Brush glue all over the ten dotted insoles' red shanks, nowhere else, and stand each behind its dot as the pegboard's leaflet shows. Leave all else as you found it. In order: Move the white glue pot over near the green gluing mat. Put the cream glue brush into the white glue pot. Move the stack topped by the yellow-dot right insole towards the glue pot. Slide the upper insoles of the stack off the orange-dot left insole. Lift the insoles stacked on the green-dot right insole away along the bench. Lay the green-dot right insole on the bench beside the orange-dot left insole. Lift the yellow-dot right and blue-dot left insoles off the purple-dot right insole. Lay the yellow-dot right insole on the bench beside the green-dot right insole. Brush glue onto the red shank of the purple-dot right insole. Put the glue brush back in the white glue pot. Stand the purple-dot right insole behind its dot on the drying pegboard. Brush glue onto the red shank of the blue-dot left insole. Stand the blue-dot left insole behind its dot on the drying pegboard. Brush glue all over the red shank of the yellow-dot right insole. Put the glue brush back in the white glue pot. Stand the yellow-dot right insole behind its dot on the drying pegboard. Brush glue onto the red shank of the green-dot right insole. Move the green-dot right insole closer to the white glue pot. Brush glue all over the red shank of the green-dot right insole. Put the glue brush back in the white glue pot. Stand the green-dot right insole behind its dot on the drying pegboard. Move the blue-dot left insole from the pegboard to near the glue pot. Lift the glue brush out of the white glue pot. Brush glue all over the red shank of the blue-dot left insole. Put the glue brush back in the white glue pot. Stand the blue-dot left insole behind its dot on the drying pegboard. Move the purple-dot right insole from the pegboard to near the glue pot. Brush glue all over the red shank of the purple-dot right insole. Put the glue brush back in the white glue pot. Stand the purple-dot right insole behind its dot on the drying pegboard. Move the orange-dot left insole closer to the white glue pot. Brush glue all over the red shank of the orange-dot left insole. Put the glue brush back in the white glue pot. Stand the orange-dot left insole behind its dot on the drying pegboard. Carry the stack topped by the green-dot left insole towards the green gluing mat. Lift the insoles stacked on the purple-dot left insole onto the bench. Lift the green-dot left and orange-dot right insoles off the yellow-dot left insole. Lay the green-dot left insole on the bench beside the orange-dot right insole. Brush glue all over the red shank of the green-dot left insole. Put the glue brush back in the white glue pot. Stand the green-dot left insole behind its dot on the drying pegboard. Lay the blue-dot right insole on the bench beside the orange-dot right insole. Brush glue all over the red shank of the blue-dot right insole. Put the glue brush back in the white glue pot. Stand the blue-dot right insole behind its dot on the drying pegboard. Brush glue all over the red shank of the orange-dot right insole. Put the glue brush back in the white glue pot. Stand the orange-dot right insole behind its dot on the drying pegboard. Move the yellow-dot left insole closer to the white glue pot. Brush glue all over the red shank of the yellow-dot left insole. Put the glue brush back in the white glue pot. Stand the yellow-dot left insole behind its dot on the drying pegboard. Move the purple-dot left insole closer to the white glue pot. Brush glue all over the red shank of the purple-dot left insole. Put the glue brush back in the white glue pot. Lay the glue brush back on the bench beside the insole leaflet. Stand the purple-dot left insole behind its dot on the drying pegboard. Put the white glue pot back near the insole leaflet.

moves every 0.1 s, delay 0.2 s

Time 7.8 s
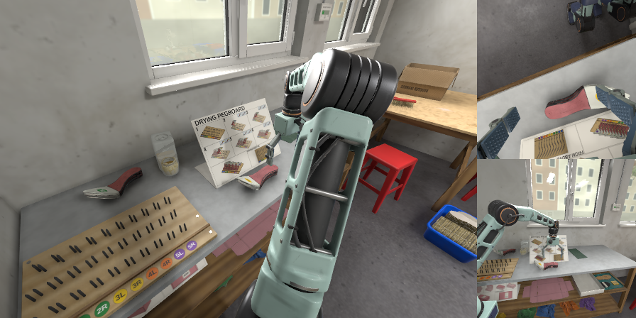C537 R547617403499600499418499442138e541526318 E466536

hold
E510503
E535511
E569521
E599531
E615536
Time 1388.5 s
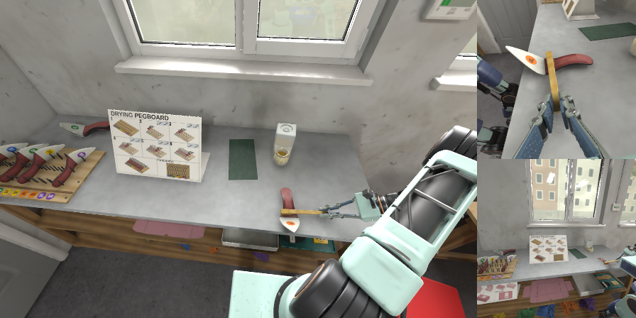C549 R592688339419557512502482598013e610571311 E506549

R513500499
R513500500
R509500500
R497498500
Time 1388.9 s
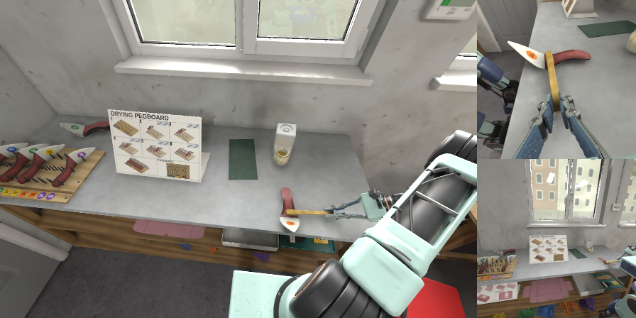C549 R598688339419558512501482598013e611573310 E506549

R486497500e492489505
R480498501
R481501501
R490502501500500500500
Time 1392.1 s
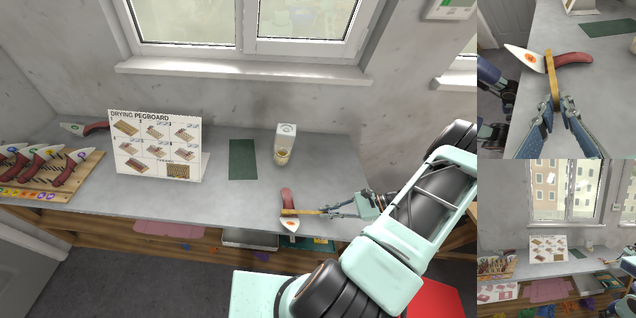C549 R592688339422561512501482598013e608568311 E506549

R513500499
R512501499
R509500500
R498498500
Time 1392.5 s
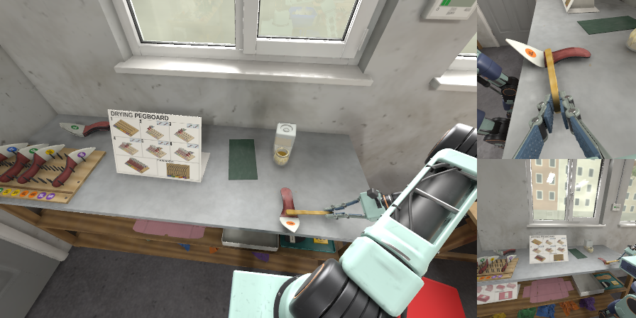C549 R597688339422562512501482598013e609570310 E506549

R487496501
R480498502
R480501501
R489502500500500500500
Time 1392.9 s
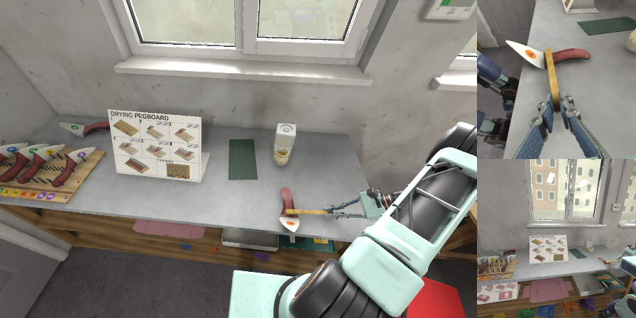C549 R595687339422562512501482598013e609569310 E506549

R499502500500500499500
hold
hold
hold
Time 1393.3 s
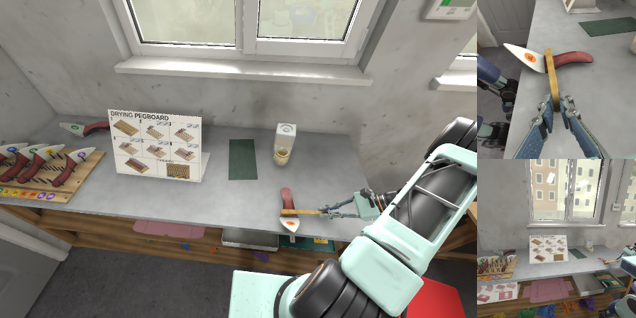C549 R591688339423562512501482598013e608567311 E506549

R506500500
R512500499
R514500499500501499500
R512500499
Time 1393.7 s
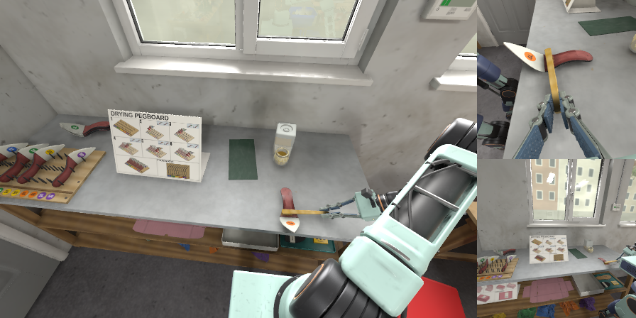C549 R593688339423563512501482598013e608567311 E506549

R511501498
R510500499
R505492512504500500500
R501485528
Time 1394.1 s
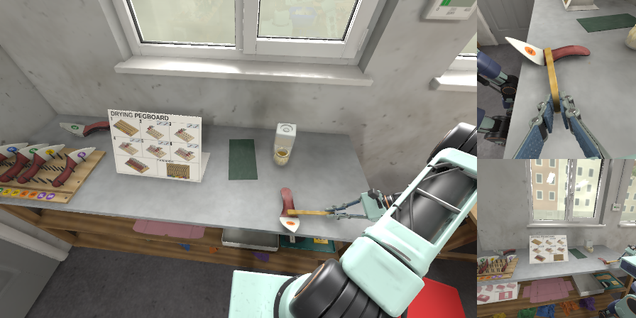C549 R598688338423563513502482598013e610569310 E506549

R498486537493500500500
R497492537481500500500
R498498523485500500500
R499500508
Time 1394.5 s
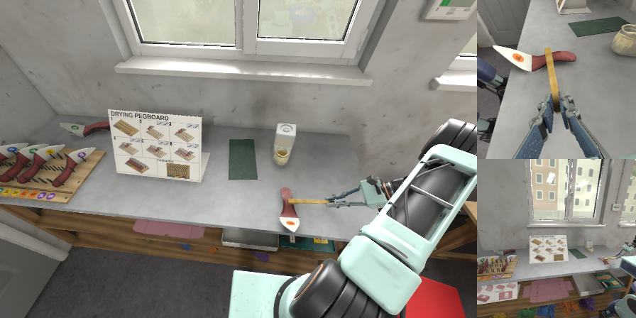C549 R599683351423564509502488599013e607569313 E506549

R501500499500501501500
R500500499
hold
R500500502499500500500
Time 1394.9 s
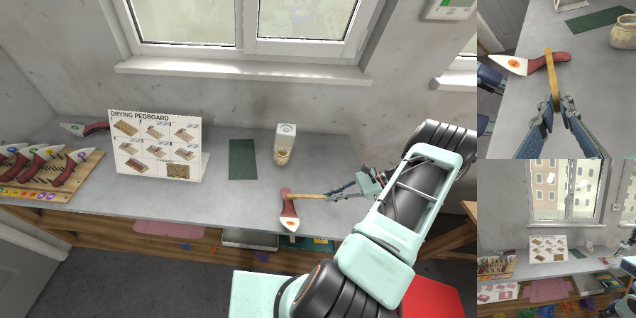C549 R598683354423564503502497600013e603573318 E506549

R500503513490500501500
R500506526479500501500
R493506526480499500500
R483504513490500500500
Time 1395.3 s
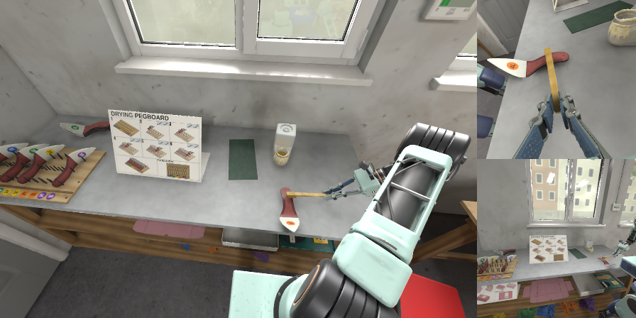C549 R599683357423564500502503600013e602576320 E506549

R484502502
R494502500
R504502501
R511501500500500499500
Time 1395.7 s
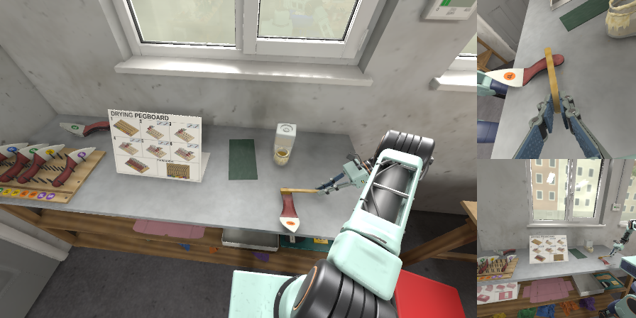C549 R593685363423562487501522598013e598586326 E506549

R514500499
R515499499
R514500499
R513500499
